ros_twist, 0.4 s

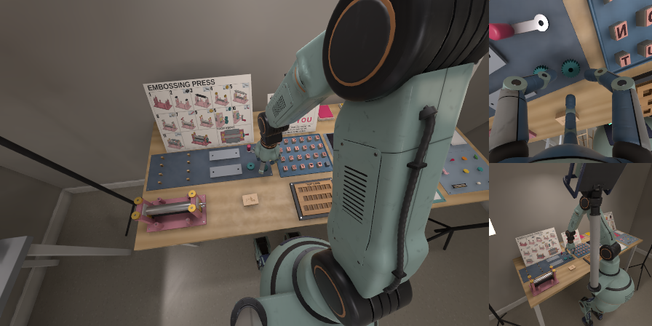R 365 70 56, -1 0 -100, -84 -54 1, 48, tips 0 -32 146, 28 16 147, -28 16 146. Base. Camera 38 200 694, 47 -7 -88, -14 -99 0

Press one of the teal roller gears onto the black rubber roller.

twist: {linear: {x: 0.001, y: -0.005, z: -0.024}, angular: {x: 0.02, y: -0.01, z: -0.02}}
gripper: {position: 0.048}
thumb: {thumb_x: 0.000, thumb_y: 0.000, thumb_z: 0.000}
index: {index_x: 0.000, index_y: 0.000, index_z: 0.000}
middle: {middle_x: 0.000, middle_y: 0.000, middle_z: 0.000}
cmd_vel: {linear: {x: 0.000, y: 0.000}, angular: {z: 0.000}}
